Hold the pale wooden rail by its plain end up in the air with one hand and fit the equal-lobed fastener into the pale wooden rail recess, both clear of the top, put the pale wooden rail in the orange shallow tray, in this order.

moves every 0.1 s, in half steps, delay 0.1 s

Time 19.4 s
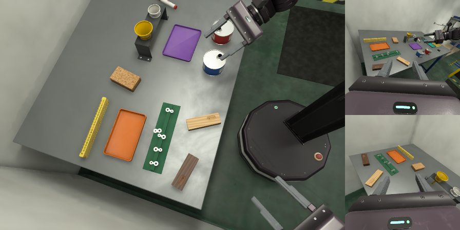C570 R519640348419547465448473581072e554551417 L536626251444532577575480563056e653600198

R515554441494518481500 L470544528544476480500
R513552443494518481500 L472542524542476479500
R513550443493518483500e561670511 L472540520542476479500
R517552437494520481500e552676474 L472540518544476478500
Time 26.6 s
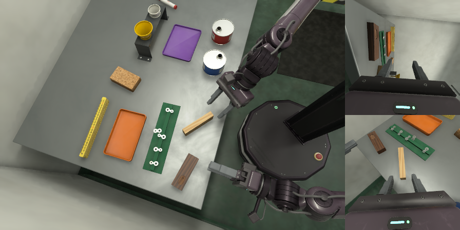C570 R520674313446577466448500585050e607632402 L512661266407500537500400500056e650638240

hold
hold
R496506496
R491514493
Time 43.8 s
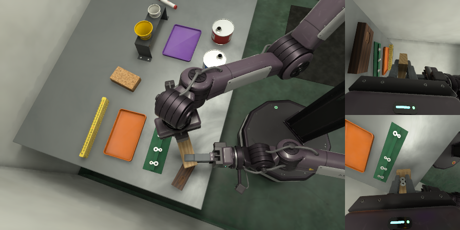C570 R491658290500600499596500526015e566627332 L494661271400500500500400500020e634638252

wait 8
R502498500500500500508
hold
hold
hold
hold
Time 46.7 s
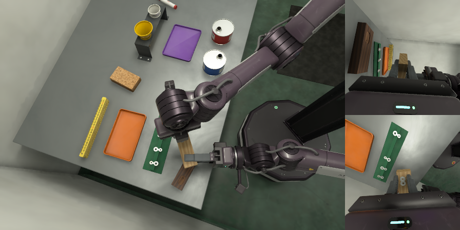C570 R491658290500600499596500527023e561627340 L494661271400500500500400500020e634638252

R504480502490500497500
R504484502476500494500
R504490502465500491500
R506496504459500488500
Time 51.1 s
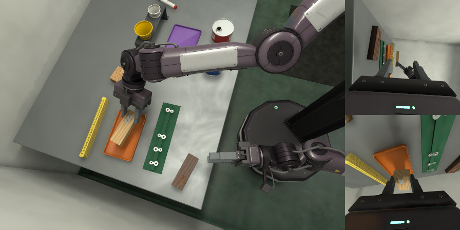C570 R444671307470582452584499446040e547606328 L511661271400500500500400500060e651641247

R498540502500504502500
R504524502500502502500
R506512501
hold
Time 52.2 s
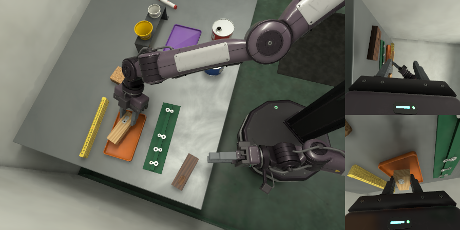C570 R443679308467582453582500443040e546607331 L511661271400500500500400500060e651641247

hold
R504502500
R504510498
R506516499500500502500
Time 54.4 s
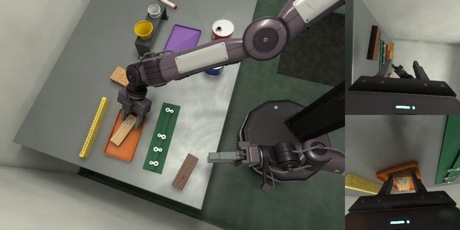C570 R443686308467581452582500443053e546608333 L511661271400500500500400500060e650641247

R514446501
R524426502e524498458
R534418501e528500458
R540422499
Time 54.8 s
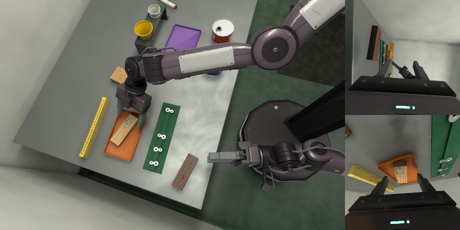C570 R446674308466581452582500443081e552609324 L511661271400500500500400500060e651641247

R534442499
R520464500
R510484501
hold
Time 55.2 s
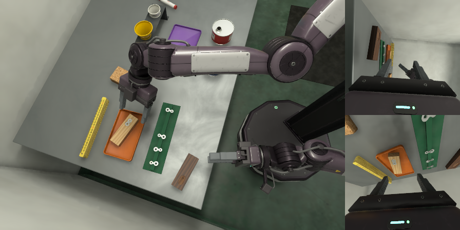C570 R452663308466581452582500443081e556611321 L511661271400500500500400500060e650641247

hold
hold
hold
hold
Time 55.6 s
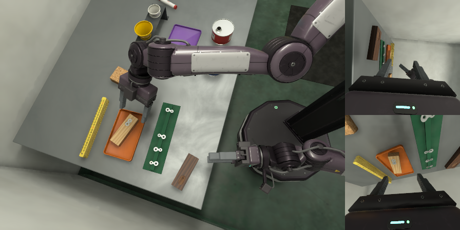C570 R452663308467581452582500443081e556611321 L511661271400500500500400500060e650641247

hold
hold
hold
hold
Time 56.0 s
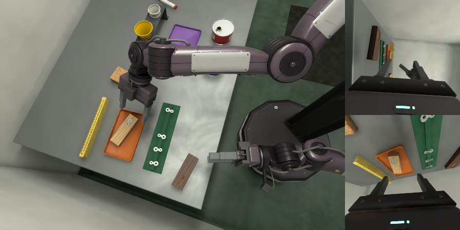C570 R452663308467581452582500443081e556611321 L511661271400500500500400500060e650641247

hold
hold
hold
hold
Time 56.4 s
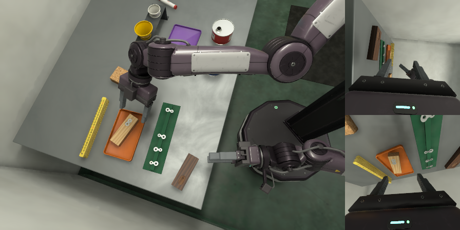C570 R452663308467581452582500443081e556611321 L511661271400500500500400500060e650641247

done
